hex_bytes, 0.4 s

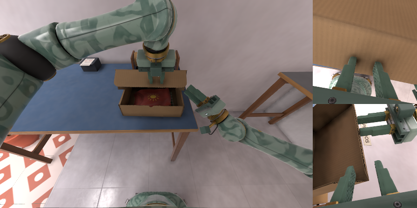R 129 273 309, -71 -33 62, 1 -89 -46, 34. L 0 245 340, 1 95 30, 100 0 -1, 30. Base. Head 0 49. Camera 1290, 0 75 66, 100 0 0

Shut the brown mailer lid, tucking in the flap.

7C67F57DB8517B1877B6D800800800800800800BA6800800800800800
